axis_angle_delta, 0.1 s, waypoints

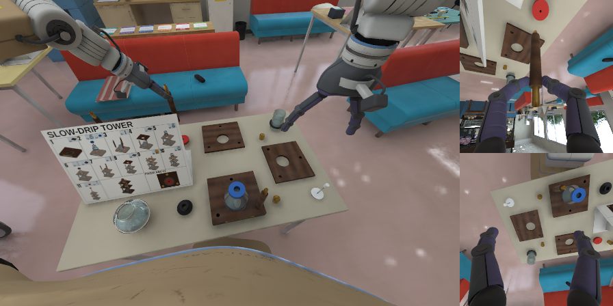R 369 -177 370, 0 0 -100, 0 100 0, 126, tips 0 -74 146, 0 74 147. L 585 266 288, 41 -40 -82, 71 71 1, 15, tips 0 15 145, 0 -17 145. Base. Head 4 54. Camera 96 6 633, 58 4 -81, 7 -100 0

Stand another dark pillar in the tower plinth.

right position: 0.0 0.0 0.0; rotation: 0.69 -0.71 0.14 0.1
left position: -5.0 -8.3 0.4; rotation: -0.03 0.00 -1.00 17.1; gripper: 0.1; thumb: 0.0 -2.0 -1.0; index: 0.0 3.0 -1.5
base: 0.0 0.0 0.0
head: -0.4 -0.7
